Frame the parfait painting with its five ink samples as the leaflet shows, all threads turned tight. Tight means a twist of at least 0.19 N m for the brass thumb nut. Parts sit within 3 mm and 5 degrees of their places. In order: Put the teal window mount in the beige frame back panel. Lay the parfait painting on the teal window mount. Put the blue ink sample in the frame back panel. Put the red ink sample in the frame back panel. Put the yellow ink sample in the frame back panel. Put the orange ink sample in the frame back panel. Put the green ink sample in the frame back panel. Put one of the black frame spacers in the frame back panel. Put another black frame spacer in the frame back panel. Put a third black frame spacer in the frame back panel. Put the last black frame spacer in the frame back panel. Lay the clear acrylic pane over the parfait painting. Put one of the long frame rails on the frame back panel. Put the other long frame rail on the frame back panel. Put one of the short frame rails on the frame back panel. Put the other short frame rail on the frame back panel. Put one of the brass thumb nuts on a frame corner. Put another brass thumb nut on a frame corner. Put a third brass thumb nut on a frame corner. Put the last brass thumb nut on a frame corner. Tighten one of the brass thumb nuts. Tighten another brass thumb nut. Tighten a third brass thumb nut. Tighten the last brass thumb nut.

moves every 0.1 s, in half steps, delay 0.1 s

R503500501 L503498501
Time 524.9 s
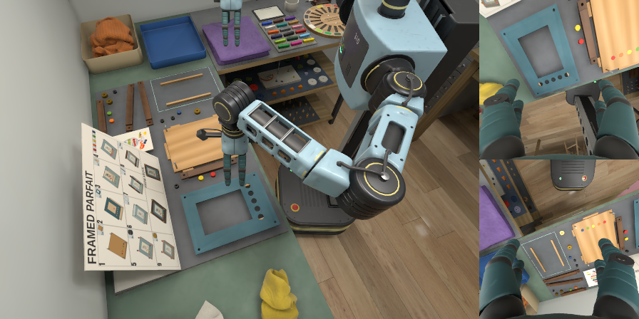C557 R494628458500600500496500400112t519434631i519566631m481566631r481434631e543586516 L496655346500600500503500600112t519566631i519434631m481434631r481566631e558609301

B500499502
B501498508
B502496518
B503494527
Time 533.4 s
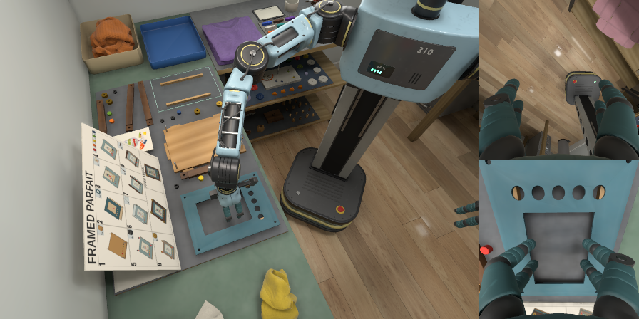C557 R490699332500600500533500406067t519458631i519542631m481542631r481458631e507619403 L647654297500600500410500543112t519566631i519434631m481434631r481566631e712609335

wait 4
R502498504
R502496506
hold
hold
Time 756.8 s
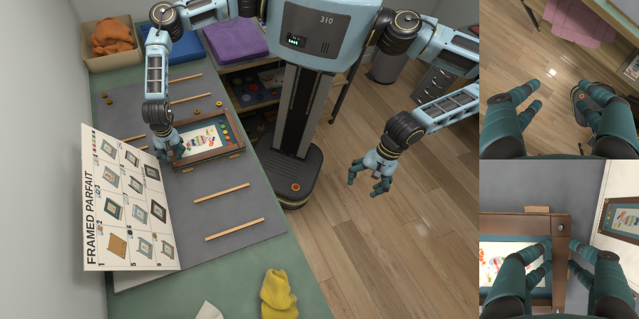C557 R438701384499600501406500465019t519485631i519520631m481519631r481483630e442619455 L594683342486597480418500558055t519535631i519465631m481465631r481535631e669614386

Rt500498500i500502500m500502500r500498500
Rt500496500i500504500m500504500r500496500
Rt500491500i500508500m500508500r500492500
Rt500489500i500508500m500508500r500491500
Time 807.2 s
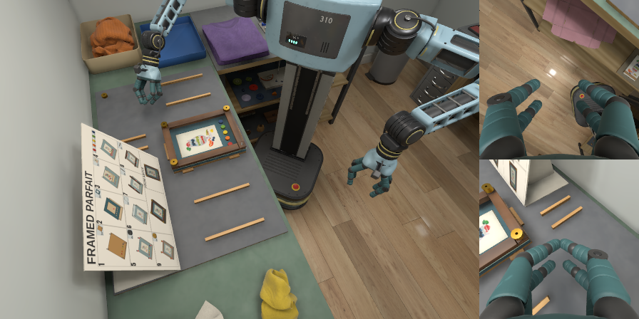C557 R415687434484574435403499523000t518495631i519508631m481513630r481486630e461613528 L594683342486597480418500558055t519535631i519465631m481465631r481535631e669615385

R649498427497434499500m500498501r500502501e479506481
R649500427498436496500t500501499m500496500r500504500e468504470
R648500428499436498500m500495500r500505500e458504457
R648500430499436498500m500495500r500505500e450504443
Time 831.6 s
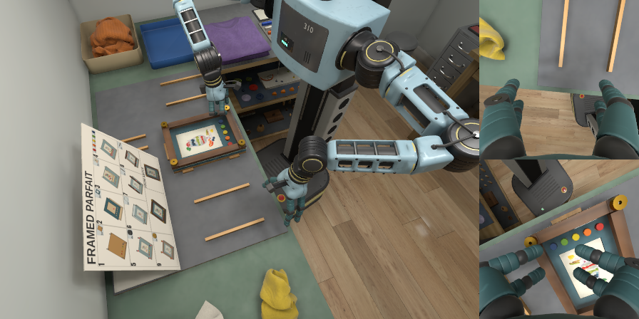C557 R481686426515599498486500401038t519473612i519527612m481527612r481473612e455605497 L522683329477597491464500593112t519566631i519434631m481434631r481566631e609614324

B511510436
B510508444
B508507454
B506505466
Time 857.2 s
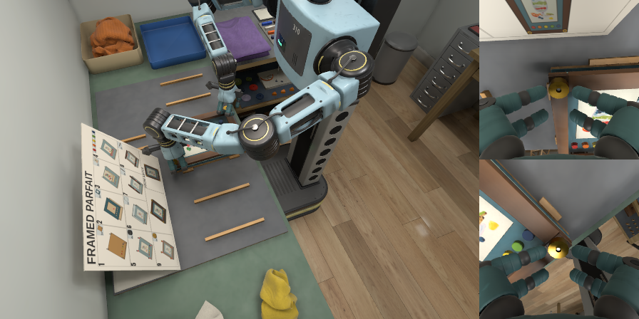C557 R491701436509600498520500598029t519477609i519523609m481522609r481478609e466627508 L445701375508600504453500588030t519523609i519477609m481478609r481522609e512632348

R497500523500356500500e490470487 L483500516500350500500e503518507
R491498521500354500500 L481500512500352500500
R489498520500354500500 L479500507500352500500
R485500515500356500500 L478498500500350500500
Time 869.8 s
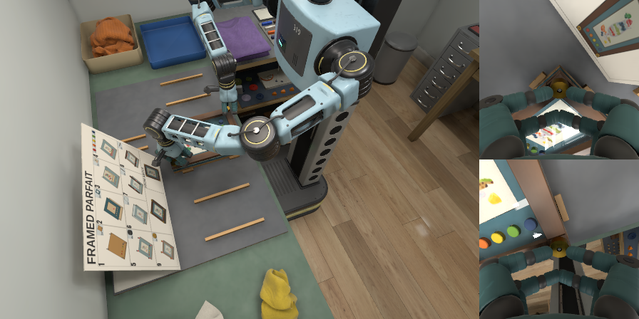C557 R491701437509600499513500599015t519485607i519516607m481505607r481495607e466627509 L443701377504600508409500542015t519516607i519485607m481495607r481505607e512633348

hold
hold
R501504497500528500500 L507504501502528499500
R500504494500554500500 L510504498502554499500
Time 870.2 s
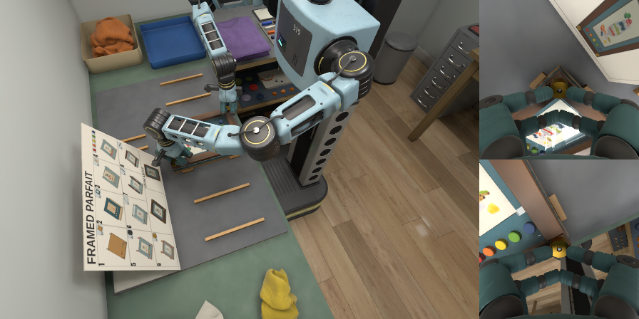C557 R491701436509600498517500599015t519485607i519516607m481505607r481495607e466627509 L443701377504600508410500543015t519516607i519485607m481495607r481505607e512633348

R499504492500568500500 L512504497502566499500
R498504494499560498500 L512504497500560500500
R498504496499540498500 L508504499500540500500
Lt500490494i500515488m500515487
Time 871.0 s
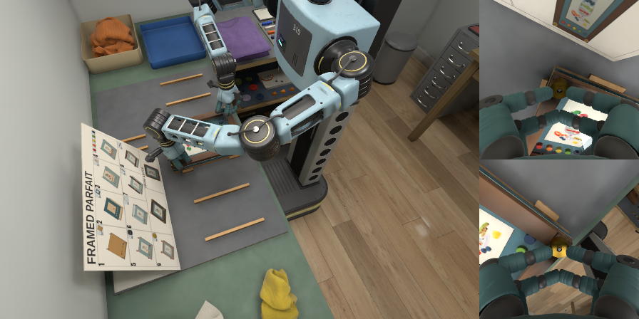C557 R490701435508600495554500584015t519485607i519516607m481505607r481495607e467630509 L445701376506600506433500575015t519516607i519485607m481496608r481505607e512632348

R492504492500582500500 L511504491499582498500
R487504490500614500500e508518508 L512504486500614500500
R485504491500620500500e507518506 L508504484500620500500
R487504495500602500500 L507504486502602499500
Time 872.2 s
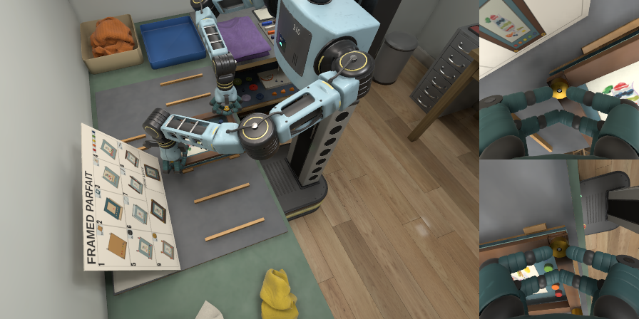C557 R487701432501600491599500511015t519485607i519516607m481505607r481495607e469634511 L446701372509600499516500599015t519516607i519485607m481496608r481505607e512630348

R490504502498568501500 L501504491499566498500
R493504503498562501500 L501504491499560498500
R494504502500542500500 L502504495499540498500
hold
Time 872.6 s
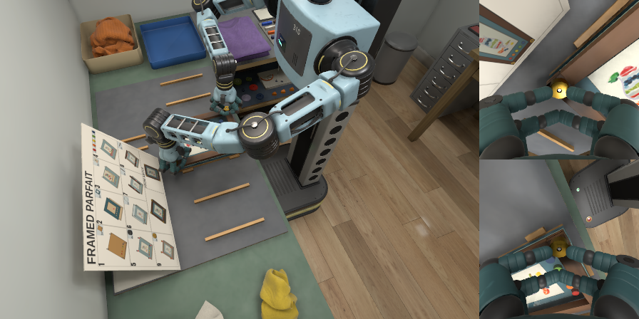C557 R485701432497600491597500477015t519485608i519516607m481505607r481495607e470637511 L445701371508600496548500588015t519516607i519485607m481496608r481505607e511629348

R501506502
hold
hold
R497506503497530499500 L500504496499530498500
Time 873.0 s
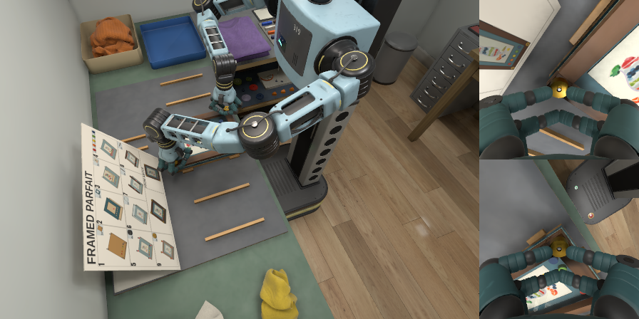C557 R485701433497600492596500472015t519485607i519516607m481505607r481495607e470637511 L445701370508600495552500585015t519516607i519484607m481496608r481505607e511629348

R493506505497556499500e506508504 L497504493500556500500
R492506506498570501500 L494506492500570500500
R493506505498562501500 L495506493500562500500
R495506504498542501500 L498506496499542498500
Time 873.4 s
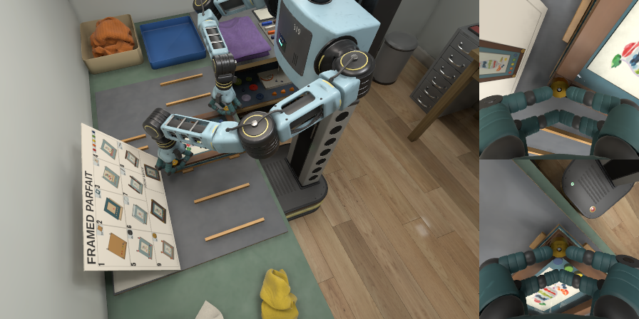C557 R484701433495600492585500447014t519485607i519516607m481505607r481495607e471638512 L444701369506600494574500567014t519515607i519485607m481496608r481505607e511629348

hold
hold
hold
hold
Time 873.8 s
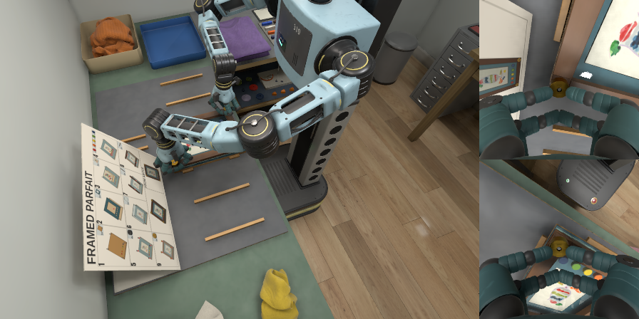C557 R483701433494600492578500437014t519485607i519516607m481505607r481495607e471638512 L444701369505600493582500557014t519515607i519485607m481496608r481505607e511629348

Rt500505497i500492495m500492494r500508494 Lt500495498i500509494m500508494r500492494
Rt500501500i500500499m500499500r500499500 L503504501t501500500i500500499m500499500r500499500
Rt500498500i500502500m500502500r500498500 Lt500502500i500498500m500498500r500502500
Rt500495500i500504500m500504499r500496499 Lt500505500i500496500m500496499r500504499
R503504501500502500500t500490503i500510504m500516500r500485500 Lt500510503i500490503m500485500r500516500
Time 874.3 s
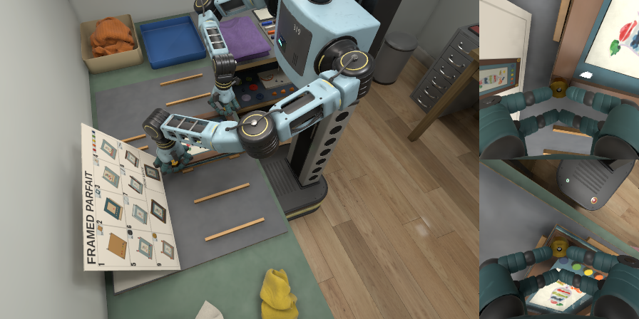C557 R483701434494600493577500436017t519484607i519517606m481507608r481492608e471639512 L444701369506600493582499557017t519517607i519484606m481493608r481507608e511629348

Rt500484507i500518509m500518503r500481503 Lt500516508i500482509m500482503r500519503
Rt500488506i500520510m500517504 Lt500508505i500481510m500483504r500517504
Rt500496502i500506503m500511503r500490503 L504498498t500503502i500494504
Ri500499499 Lt500499499i500501499m500494501
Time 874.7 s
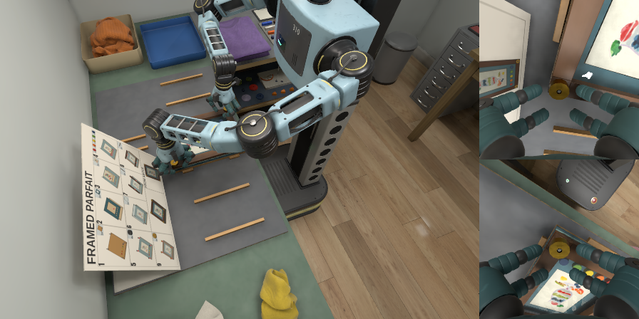C557 R483702434494600493577500436043t519471613i519530614m481525611r481475611e471639512 L444702369506600493582499557044t519528613i519469615m481475611r481525611e511629348

Rt500501499i500497497 Li500504497
R500498500 L502498499
R500496500r500499500 L502496499
R502494499 L503494501
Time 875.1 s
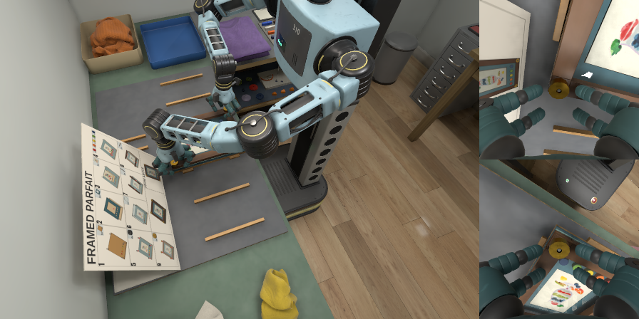C557 R483702434494600493577500436039t519472612i519527612m481527611r481473612e471639512 L444702369506600493582499557039t519528612i519472612m481473612r481527612e511629348

hold
hold
L502498499
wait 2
R501486502 L503486501
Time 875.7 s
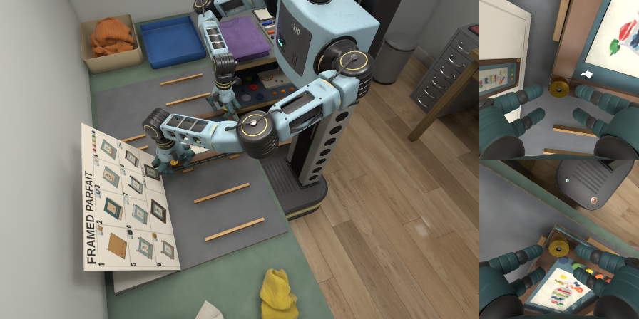C557 R483701433494600493577500436039t519472612i519527611m481527611r481473612e471639512 L444701369506600493582499557039t519528612i519472612m481473612r481527612e511628348

R500472500500498500500 L504472500500498500500
R497458497500484500500 L513458505500484500500
R492456490500466500500 L526456511500466500500
R483462485500438500500 L543460519500438500500
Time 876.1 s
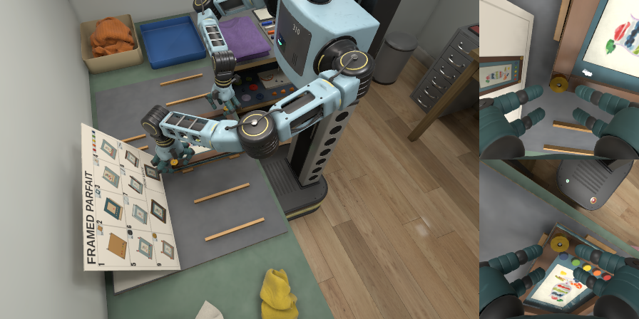C557 R482696433495600492580500439039t519472612i519527611m481527611r481473612e470636512 L445697369506600493580499561039t519528612i519472612m481473612r481527612e512626345

R477470481500416500500 L556470525500416500500
R473480481500402500500 L562480530500402500500
R473488481500398500500e486472486 L563490532499396498500
R472494484500396500500e488476486 L562494535499396498500
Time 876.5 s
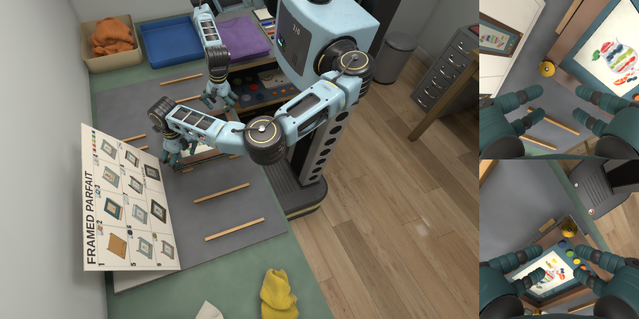C557 R478692430499600491599499483039t519472612i519527611m481527611r481473612e468632510 L453692374508600496543500590039t519528612i519472612m481473612r481527612e516626339

R472498486498396501500e489478485 L560498536501394497500
R472498490498394501500 L558500536502394499500e526524478
R471500493498394501500 L556500535502394499500
R468500496499394503500 L551500535500394500500
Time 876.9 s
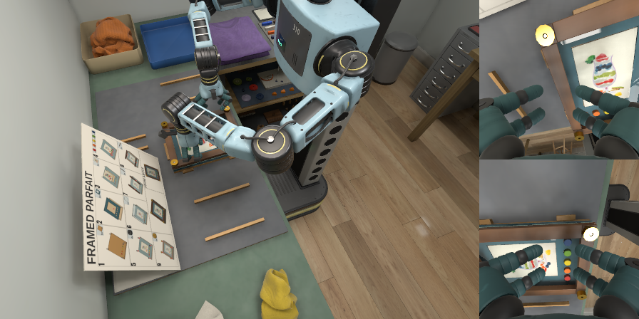C557 R474691428505600491590499544039t519472612i519527611m481527611r481473612e466628508 L463691380509600502482500598039t519528612i519472612m481473612r481527612e521629334

R466500497499396503500 L549498534499396498500
R464498498499396503500 L546500533501396497500
R463498500500394500500 L544500532501394497500
R461498501500394500500 L543500530502394499500
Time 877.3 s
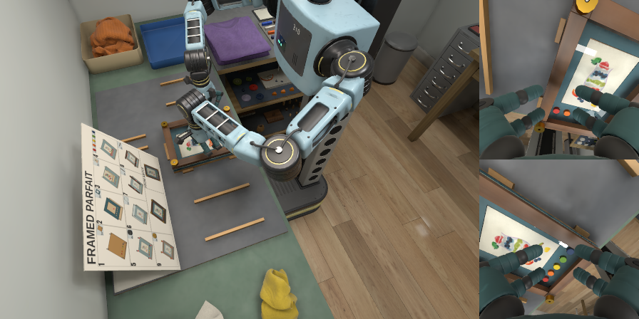C557 R467691427509600495548500588039t519472612i519527611m481527611r481473612e465626505 L471691386506600507428500569039t519528612i519472612m481473612r481527612e526632331

R460500502500394500500 L541500526500394500500
R456500503498396501500 L540498524500396500500
R453498502499396503500 L539498521499394498500
R449498502499394503500 L538498519501394497500
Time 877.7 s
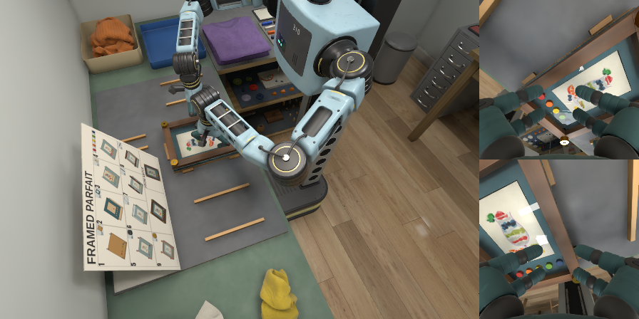C557 R460691427510599501487500599039t519472612i519527611m481527611r481473612e464625501 L478691391500600509401499514039t519528612i519472612m481473612r481527612e530635329

R448498500501394502500 L539500516501394497500
R445500499500394500500 L540500514500396500500
R443498498500396500500 L541500511500396500500
R442500496498394501500 L542502508500396500500
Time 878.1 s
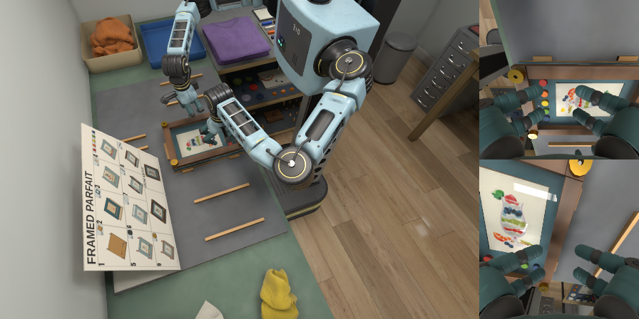C557 R451691427508599507432500573039t519472612i519527611m481527611r481473612e463623497 L484691393495600508411499454039t519528612i519472612m481473612r481527612e533638328

R439498495498394501500 L542506506500394500500
R438498491499394503500 L545512505500396500500
R437498489499396503500 L545518505500400500500e520524500
R438502487501396502500 L540530503501416497500
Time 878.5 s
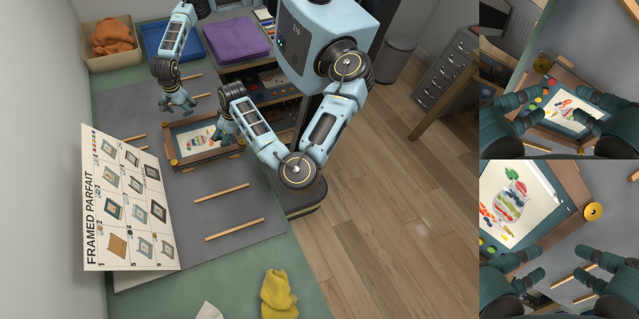C557 R440691426502600509402501520039t519472612i519527611m481527611r481473612e463622491 L491692394491600504455499411039t519528612i519472612m481473612r481527612e537643328

R439504484500396500500 L531538502501436497500
R438510480500394500500 L520532500502462499500
R440518480498398501500
R451530481499414503500 L504504500500496500500
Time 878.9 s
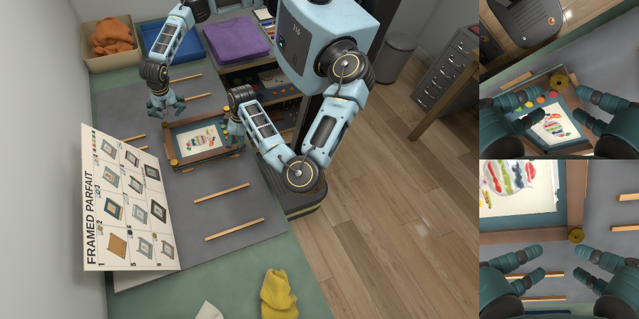C557 R429693423497600509409501459039t519472612i519527611m481527611r481473612e463622485 L496698394491600501489500401039t519528612i519472612m481473612r481527612e540646328

R466538486499436503500
R482532492499464503500
hold
hold
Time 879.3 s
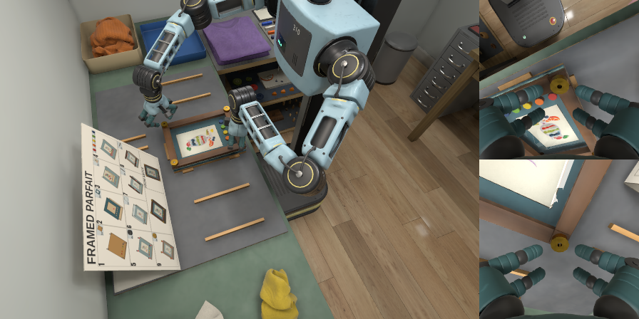C557 R423698420494600507428501431039t519472612i519527611m481527611r481473612e464624481 L496698394491600501490500401039t519528612i519472612m481473612r481527612e540646328

hold
R503500501500500500500
hold
hold
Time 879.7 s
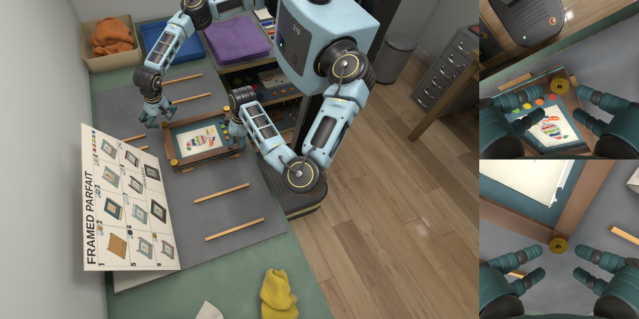C557 R422699420493600507429500429039t519472612i519527611m481527611r481473612e464624480 L496698394491600501489500401039t519528612i519472612m481473612r481527612e540646328

hold
R503502503t500503497i500496497m500496497r500504497 L501506502t500497497i500503497m500504497r500497497
R503508503t500509497i500490497m500490497r500510497 L501512502498502501500t500491497i500509497m500510497r500491497
R503510503500502500500t500510498i500490498m500490498r500510498 L500514500t500490498i500509498m500510498r500490498
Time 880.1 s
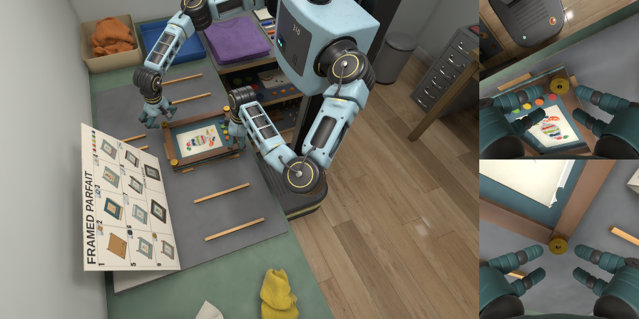C557 R423699420493600507429500429032t519475610i519524610m481524610r481476610e464625481 L496699395491600501489500401033t519524610i519475610m481476610r481524610e540646329

R503510503500504500500t500510499r500510499 L500510500500504500500t500490499i500510499m500510499r500490499
Rt500505500i500495500m500495500r500505500 Lt500495500i500506499m500505500r500495500
R503502503498504501500t500502498i500497498m500497498r500503498 L503502501500504500500t500499499i500502499m500501499r500499499
Ri500496498m500497498r500502498 Lt500499498i500503497m500502498r500498498
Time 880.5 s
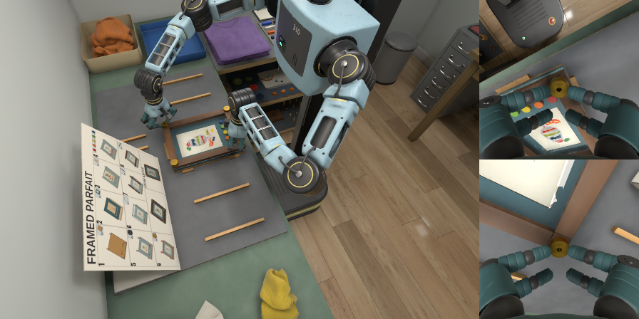C557 R423700420494600507428500431018t519483609i519518609m481516609r481484609e464625481 L496700394491600501487500401019t519517609i519482610m481484609r481516609e540646329

R501502502500504500500t500503498i500494497m500496498r500504498 L501502502501504502500
R503500501500504500500 L501500502501504502500t500496499i500505497m500504498r500496498
R503500503500512500500 L503500503501512502500i500505498
R509500507500550500500 L506500508500548500500i500504499
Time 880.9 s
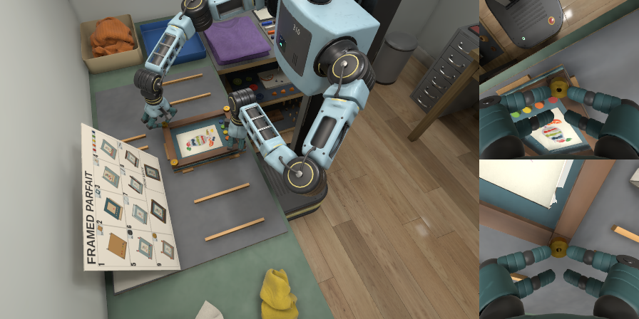C557 R423700420494600506426500433016t519484608i519516608m481513607r481488607e464625481 L496700394490600502484500401016t519516608i519483608m481487607r481513607e540646328

R517502510500596500500 L509502516500592500500
R524502510502630499500t500503499m500499499 L512504519500626500500i500504499
R526502506502644499500t500503499i500495498m500498499r500501499 L517504519500640500500t500497499m500501500r500498500
R527502502502648499500t500504499i500494498r500502499 L520504516500644500500i500505498m500502499r500498499e484470492
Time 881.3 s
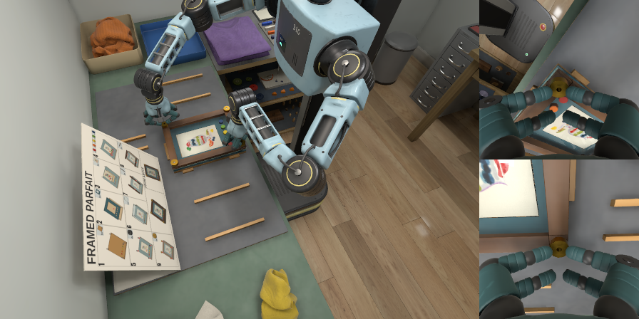C557 R425700422498600509402500480015t519485608i519516608m481512607r481488607e464626481 L497700397493600506438500422015t519515608i519484608m481488607r481512607e539644328

R526502496501648502500i500493497m500497499 L522504512500644500500t500496498i500506498m500503499r500497499e484470492
R525502492500648500500t500504498i500492497m500497499r500503499 L525504507501644502500t500495498i500507497e484470494
R521504487500648500500i500493497m500498499r500502499 L525504503502644499500
R517504484501648497500t500504498m500500501r500501500 L524504496502644499500i500506498
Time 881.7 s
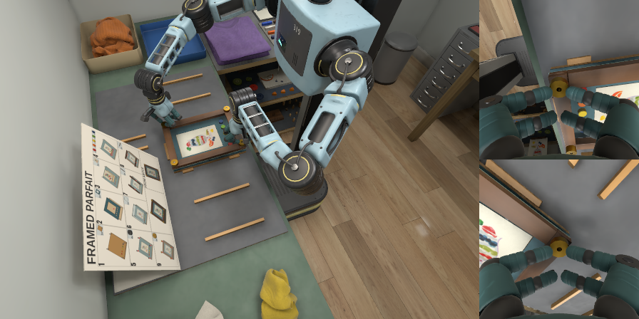C557 R430700420506600506428500570015t519485608i519516608m481509606r481491606e465628481 L501700399500600509400499505015t519515608i519484608m481490606r481510606e536638326

R514504481502648499500t500503499i500494498m500502501r500499501 L523504493502642499500t500496499m500500501r500501501
R509504479502648499500i500495498r500498501 L521504489502642499500t500497499i500505499m500499501
R503504477500650500500i500496499m500503502r500497502 L519504483502644499500i500504499m500498501r500502501
R499504477499650498500t500502499 L514504481500644500500m500498501r500502501
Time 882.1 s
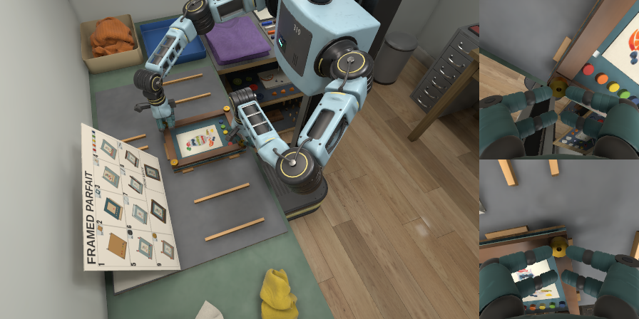C557 R431700416509600500507499600015t519485608i519516608m481511607r481489607e465629481 L505700397507600506437500577015t519515608i519484608m481490606r481510606e534634326

R493504479499648498500t500502500i500497499e502502499 L510504478500644500500m500498501e485470500
R489504483499648498500 L506504478499644498500t500498500i500503500
R485504485500648500500i500496499 L501504476499644498500
R483504490500648500500 L495504478499644498500i500504499
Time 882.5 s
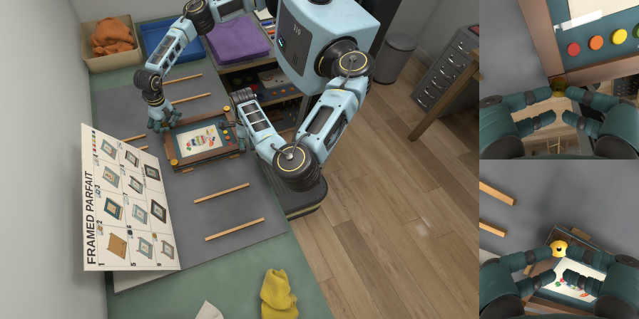C557 R429700413506600493581500559015t519485609i519516609m481512608r481488608e465629481 L506700393509600499516500599015t519515609i519484608m481488607r481512607e531629326

R480504493500648500500 L490504480499644498500
R478504498498648501500 L486504482499644498500
R478504505498650501500i500497499 L483506485499644498500
R480504508498650501500 L479506491499644498500
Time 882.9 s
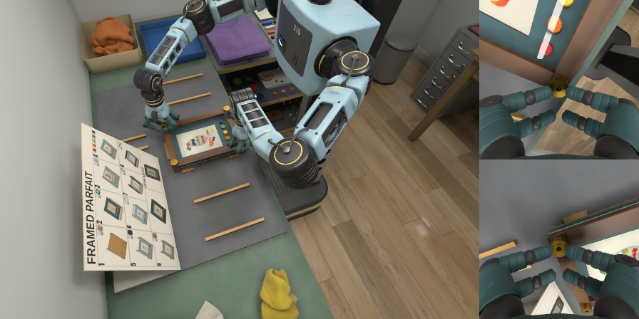C557 R426700412499600491599500488015t519484609i519515609m481512608r481488608e465629481 L504700390506600493578500563015t519515609i519484608m481488607r481512607e529626326

R482506514498648501500 L478506494499644498500e482468508
R485506517498648501500r500499500 L477506501499642498500
R490506522498648501500 L478506505498642501500
R493506525500648500500 L479506511498644501500
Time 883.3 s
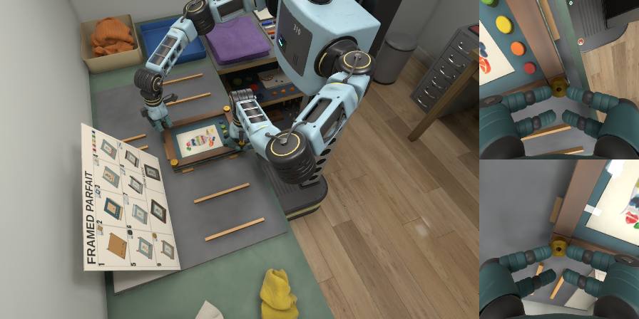C557 R422700415492600496545500411015t519484609i519515609m481512608r481487608e465630481 L500700389498600492597500474015t519515609i519484608m481488607r481512607e526619327

R497506525500640500500 L482504514498636501500
R501506517500600500500 L488504512498598501500t500497499
R502504510498554501500
Rr500501500
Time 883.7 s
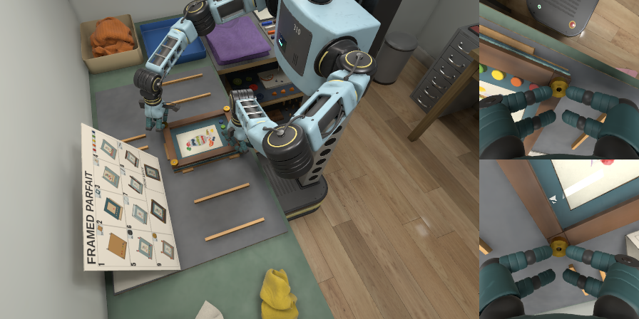C557 R421700418491600502483500401015t519485609i519516609m481512608r481487608e465630481 L497700391493600494563500422015t519515609i519484608m481488607r481512607e525616328

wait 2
Ri500497499 Lt500498499i500503499
Rt500501500i500499500 Lt500499500i500501500
R500504500501494502500t500499500i500501500m500501500r500498500 L503506501500494500500t500501500i500499500m500499500r500501500
R501504497501482502500t500496500i500504500m500504500r500496500 L504506498500482500500t500503500i500496500m500497500r500503500
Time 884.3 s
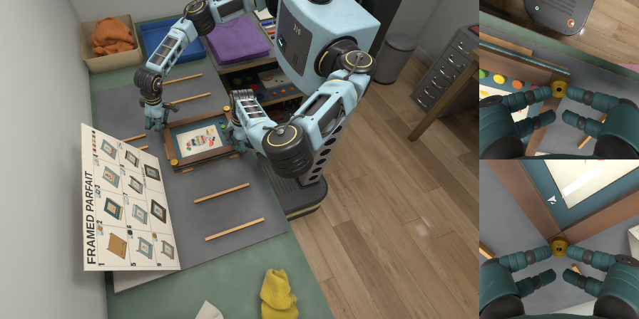C557 R421700418491600501481499402015t519485609i519516609m481512608r481488608e465630481 L497700391493600494562500422015t519515608i519484608m481488607r481512607e525616328

R501504491501440502500t500494500i500506500m500506500r500494500 L508504494500442500500t500506500i500494500m500494500r500506500
R502504484500398500500t500491501i500509501m500509501r500492501 L514504492498402501500t500508501i500491502m500491501r500509501
R507502480500364500500t500492501i500508501r500493501 L520502492498370501500t500508501i500491502
R511498480500354500500t500497501i500503501 L526500494498358501500t500503500i500497501m500494501r500506501
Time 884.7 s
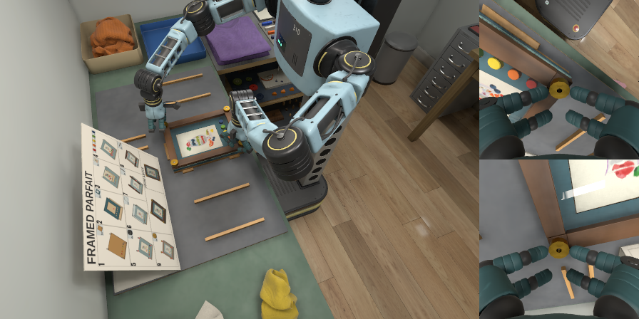C557 R421701415492600497529500404030t519476609i519523609m481520609r481481608e465630481 L499701389496600491591500458030t519523609i519477609m481481608r481519608e526619327

R518498482498350501500t500501500 L525498498500356500500t500500501m500497501r500503501
R520498485498350501500i500498500 L525498503500356500500t500498500i500502500r500502501
R523498488498350501500 L523500508500356500500e512526497
R526498494500350500500r500499500 L522500512500356500500e512524497
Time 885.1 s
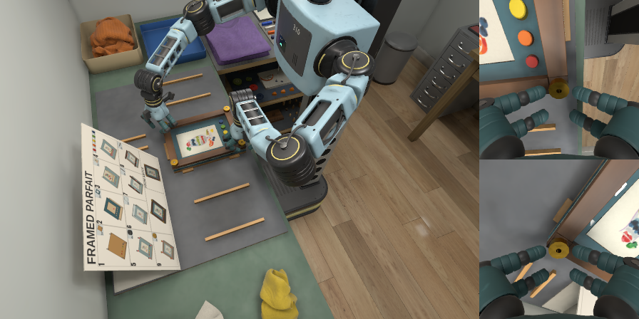C557 R424701412497600491593499462030t519477609i519523609m481522609r481478609e465630481 L503701389504600492591500541030t519523609i519477609m481478609r481522609e529624326

R526498500501350502500 L520500516500354500500e513526499
R526500504500348500500 L517500519500354500500e516526496
R525500509500350500500 L511500521500354500500
R523500514500350500500 L506500524500356500500
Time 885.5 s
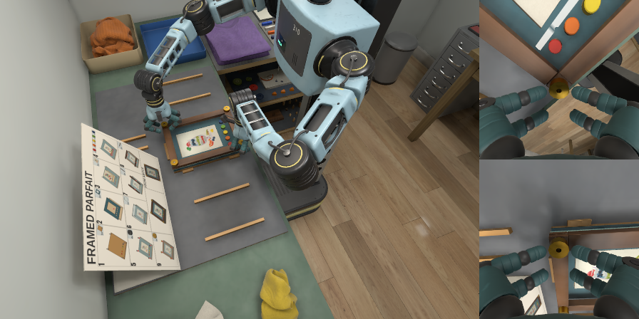C557 R429701412505600492588500548029t519477609i519523609m481522609r481477609e465629481 L506701392509600498528500596029t519522609i519477609m481478609r481522609e531629326

R519498520500350500500 L502500525500356500500
R514498522500350500500 L497500525500356500500
R508498525500350500500 L492500523500356500500
R504498524500350500500 L489500520500356500500
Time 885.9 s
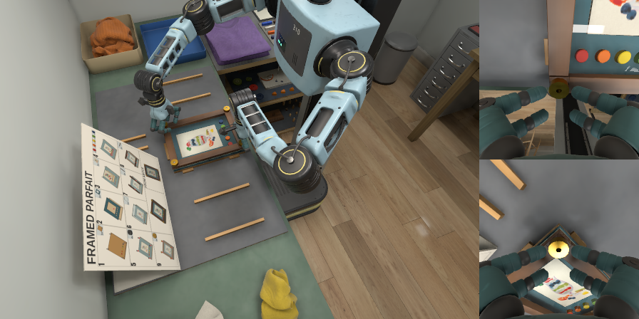C557 R431701416509600499518500598029t519477609i519523609m481522609r481477609e465629481 L505701397508600505446499584029t519522609i519477609m481478609r481522609e534634326

R498500527500348500500 L483500516500356500500e512522502
R493500525500348500500 L481500512500356500500
R488500522500350500500 L477500507500354500500
R484498520500350500500 L479500502500354500500
